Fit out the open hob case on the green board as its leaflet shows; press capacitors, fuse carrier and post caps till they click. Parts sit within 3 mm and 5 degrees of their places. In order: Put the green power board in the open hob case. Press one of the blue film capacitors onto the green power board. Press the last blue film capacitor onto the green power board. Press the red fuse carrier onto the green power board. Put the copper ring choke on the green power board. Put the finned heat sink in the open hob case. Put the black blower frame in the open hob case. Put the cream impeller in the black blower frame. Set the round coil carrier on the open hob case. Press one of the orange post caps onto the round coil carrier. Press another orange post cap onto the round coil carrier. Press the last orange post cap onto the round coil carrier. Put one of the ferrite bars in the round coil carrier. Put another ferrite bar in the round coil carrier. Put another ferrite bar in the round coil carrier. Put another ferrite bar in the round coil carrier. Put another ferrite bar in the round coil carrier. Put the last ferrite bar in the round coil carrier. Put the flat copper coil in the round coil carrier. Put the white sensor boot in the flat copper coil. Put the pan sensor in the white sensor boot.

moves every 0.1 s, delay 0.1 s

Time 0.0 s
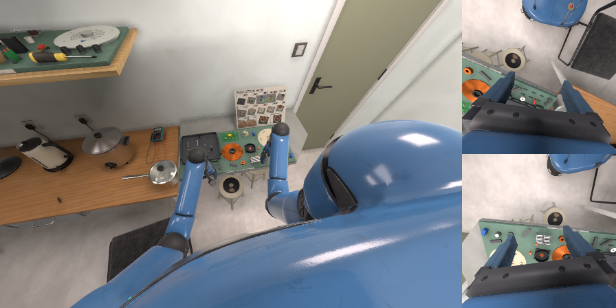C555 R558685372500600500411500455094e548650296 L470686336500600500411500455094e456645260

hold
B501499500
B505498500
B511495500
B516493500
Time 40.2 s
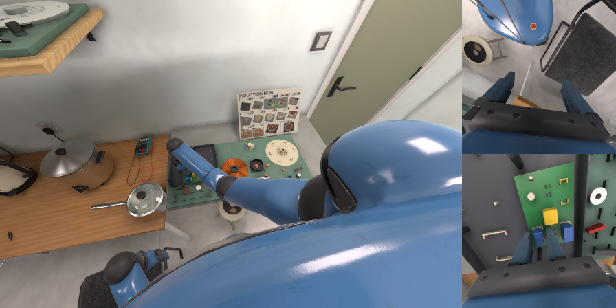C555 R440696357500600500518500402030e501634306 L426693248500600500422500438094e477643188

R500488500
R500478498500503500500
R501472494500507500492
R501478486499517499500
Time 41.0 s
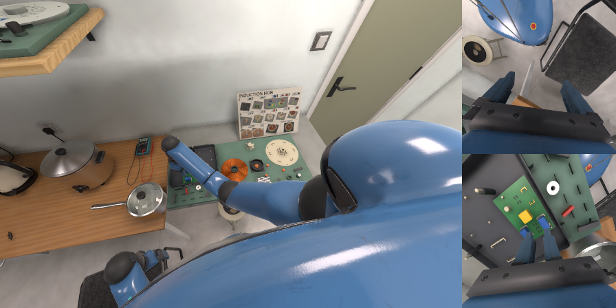C555 R441685346502600496467497406022e503638301 L426693248500600500422500438094e477643188

R503505475498534497500
R502505474498534496500
R502504474498533496500
R502505477498529497500
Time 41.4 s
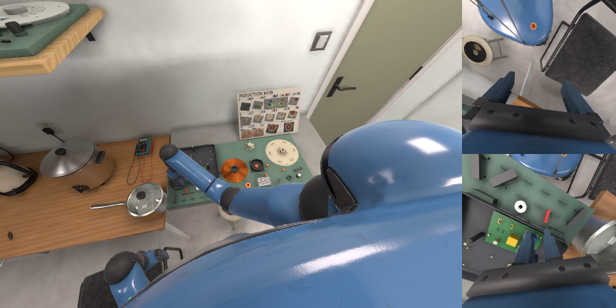C555 R442687336504600492429498429022e505640297 L426693248500600500422500438094e477643188

R502504481499524497500
R502503486499517497500
R500501492499511499500
R500500497
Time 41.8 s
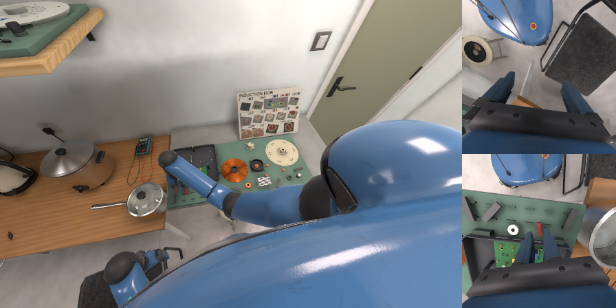C555 R443688328505599489410500456022e507642293 L426693248500600500422500438094e477643188

R500500499500501500500
hold
hold
R500505500500501500500
R501511500
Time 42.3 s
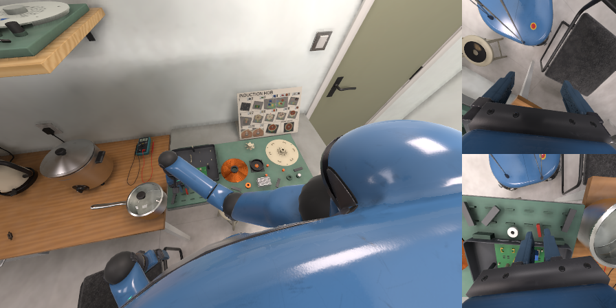C555 R443688328505599489409500458022e507643293 L426693248500600500422500438094e477643188

R501518500
R500522500500501500500
R500518500
R500511500
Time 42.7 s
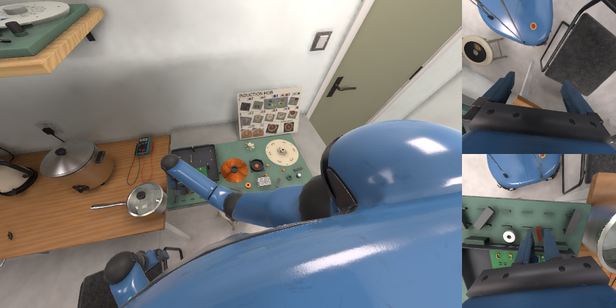C555 R443696328505599489409500459022e508643293 L426693248500600500422500438094e477643188

R500505500
hold
hold
R500500500500500500478
hold
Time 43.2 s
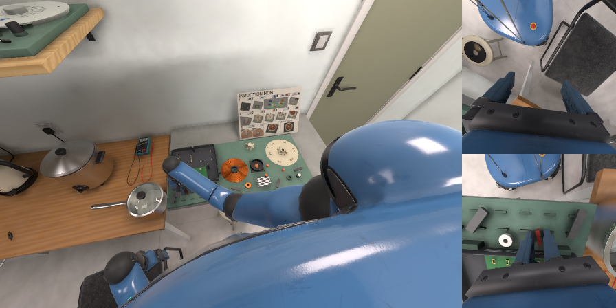C555 R443699328505599489409500459022e508643292 L426693248500600500422500438094e477643188

hold
hold
hold
hold
hold
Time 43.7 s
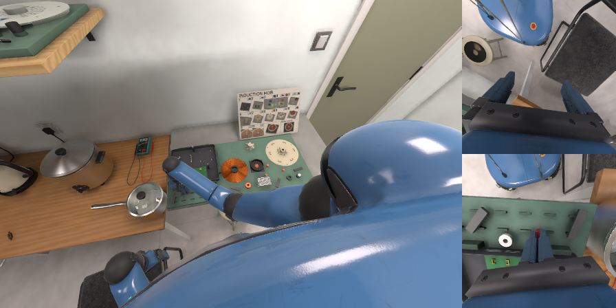C555 R443699328505599489409500459007e508643292 L426693248500600500422500438094e477643188

hold
R500494500
R501487501500499500500
R502477503500495500500
R505472506501488501500
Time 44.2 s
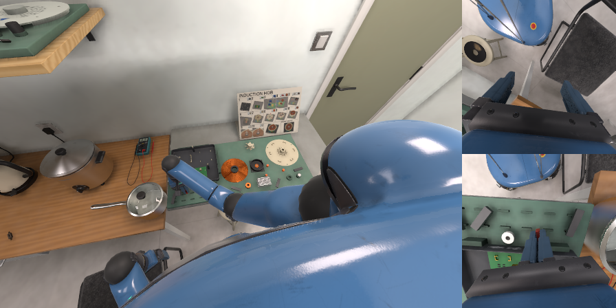C555 R443695328505599489409500458007e508643292 L426693248500600500422500438094e477643188

R510477511501478501500
R514487514501470501500
R515493517502467501500
R516497518502466500500
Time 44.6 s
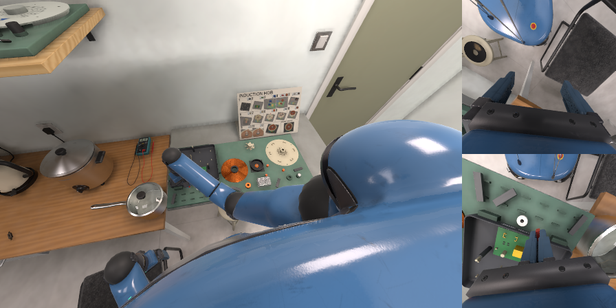C555 R448686333506600493430499429007e509643294 L426693248500600500422500438094e477643188

R516497517502465500500
R515497517501465500500
R515498517501465499500
R515500517501466498500
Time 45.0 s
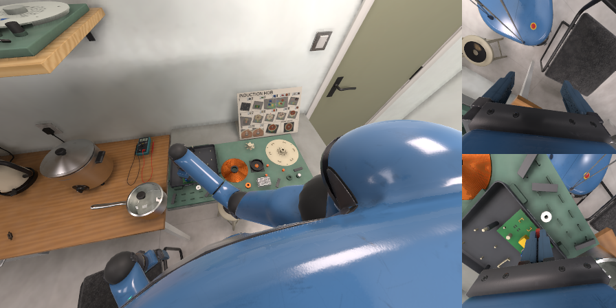C555 R455685341508600499476501403007e512644295 L426693248500600500422500438094e477643188

R514507515500470498500
R511513511499476497500
R507515507499486497500
R502512502500495499500
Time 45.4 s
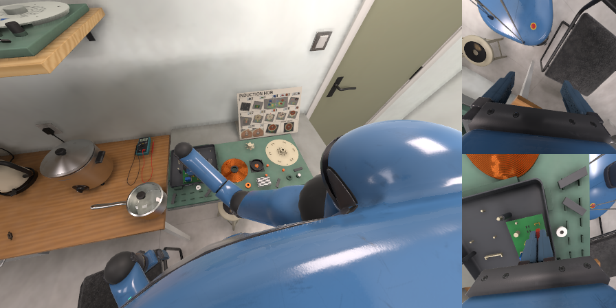C555 R460689347512599502516500401007e514645295 L426693248500600500422500438094e477643187

R500507500500499500500
hold
hold
hold
R500503499500499500500
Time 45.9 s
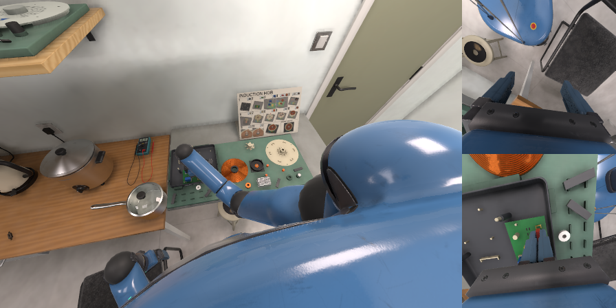C555 R460692347512599502518500402007e514645295 L426693248500600500422500438094e477643188

R500506499
R500507500
R500506500
R500505500
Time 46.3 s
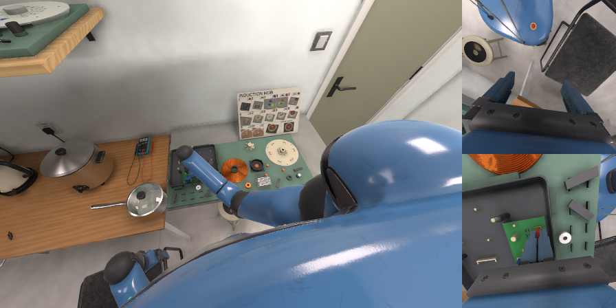C555 R460694347512599502519500402007e514645295 L426693248500600500422500438094e477643188

R501504500
R501503500
hold
hold
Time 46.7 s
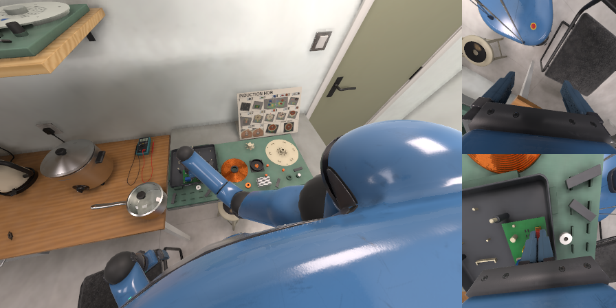C555 R460695348512599503519500402007e514645295 L426693248500600500422500438094e477643188

R501502500
R501501499
R502501499
hold
R502500500
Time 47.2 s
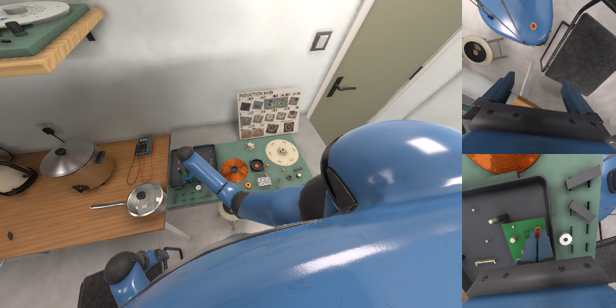C555 R461695347512599502519500402007e515645295 L426693248500600500422500438094e477643187

hold
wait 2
R500501500
hold
R499501500
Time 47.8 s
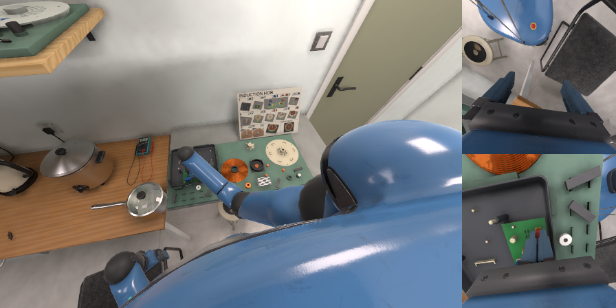C555 R461696347512599502519500402007e515645295 L426693248500600500422500438094e477643188

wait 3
R500502500
R500504500
R500506500
R500508500
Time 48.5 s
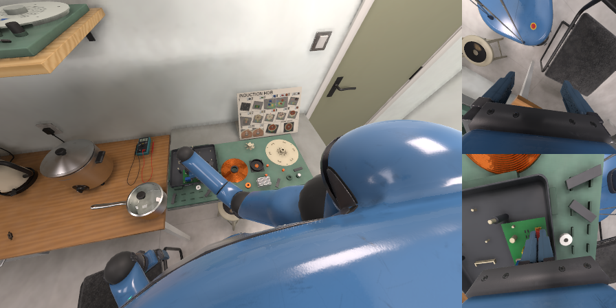C555 R460696348512599503519500402007e514645295 L426693248500600500422500438094e477643188

R500510500
R500512500
hold
hold
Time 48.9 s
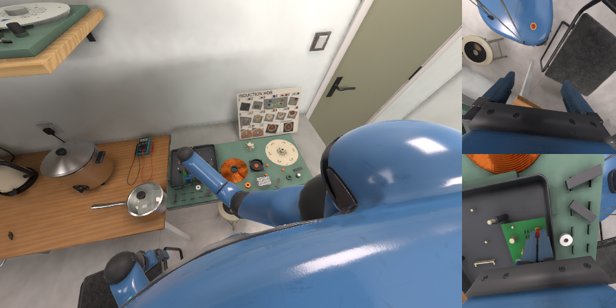C555 R460696348512599503519500402007e514645296 L426693249500600500422500438094e476643188

hold
R500507500
R500503500
R500500500
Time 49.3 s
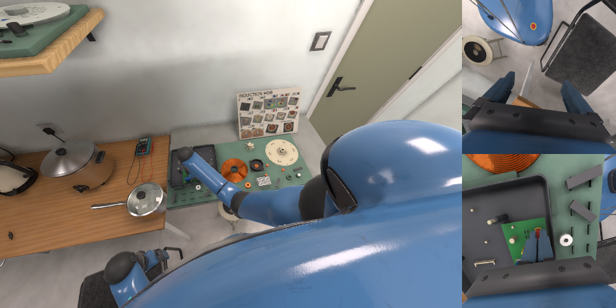C555 R460696348512599503519500402007e514645295 L426693248500600500422500438094e477643188

R500498500
hold
hold
hold
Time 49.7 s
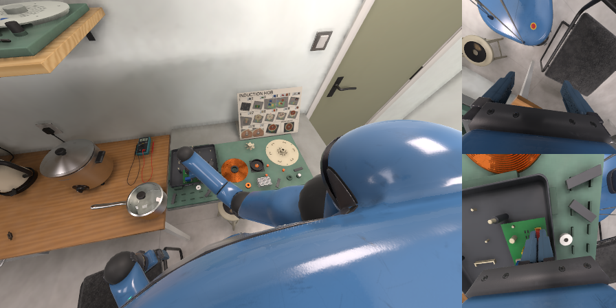C555 R461696347512599502519500402007e515645295 L426693248500600500422500438094e477643187

hold
R500500500
R500501500500500500515
hold
hold
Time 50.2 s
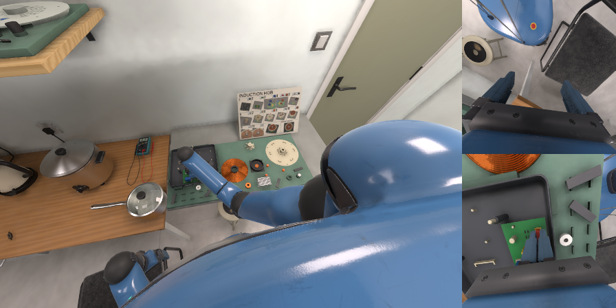C555 R461696347512599502519500402007e515645295 L426693248500600500422500438094e477643187

hold
hold
hold
R500494500
